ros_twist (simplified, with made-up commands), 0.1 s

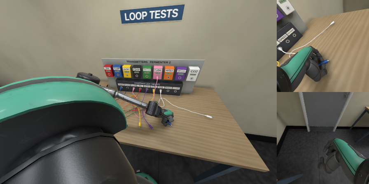R 419 -418 178, 38 26 -89, 26 -95 -17, 10, tips 18 29 106, 18 65 108, 7 43 74, -10 40 66, -22 39 59. L 427 228 -2, 1 -24 -97, -100 -4 0, 1, tips 18 -35 106, 18 -56 108, 6 -46 62, -10 -44 56, -23 -42 51. Base. Head 51 37. Camera 87 68 558, 45 63 -64, 78 -62 -6

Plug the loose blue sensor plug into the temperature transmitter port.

right_twist: {linear: {x: 0.000, y: 0.000, z: 0.000}, angular: {x: 0.00, y: 0.00, z: 0.00}}
right_gripper: {position: 0.010}
right_thumb: {thumb_x: 0.000, thumb_y: 0.000, thumb_z: 0.000}
right_index: {index_x: 0.000, index_y: 0.000, index_z: 0.000}
right_middle: {middle_x: 0.000, middle_y: 0.000, middle_z: 0.000}
right_ring: {ring_x: 0.000, ring_y: 0.000, ring_z: 0.000}
right_little: {little_x: 0.000, little_y: 0.000, little_z: 0.000}
left_twist: {linear: {x: -0.003, y: -0.005, z: -0.002}, angular: {x: -0.02, y: 0.09, z: 0.00}}
left_gripper: {position: 0.004}
left_thumb: {thumb_x: 0.000, thumb_y: 0.014, thumb_z: -0.001}
left_index: {index_x: -0.001, index_y: -0.010, index_z: 0.000}
left_middle: {middle_x: 0.000, middle_y: 0.000, middle_z: 0.000}
left_ring: {ring_x: 0.000, ring_y: 0.000, ring_z: 0.000}
left_little: {little_x: 0.000, little_y: 0.000, little_z: 0.000}
cmd_vel: {linear: {x: 0.000, y: 0.000}, angular: {z: 0.00}}
head: {pan: 0.00, tilt: 0.00}
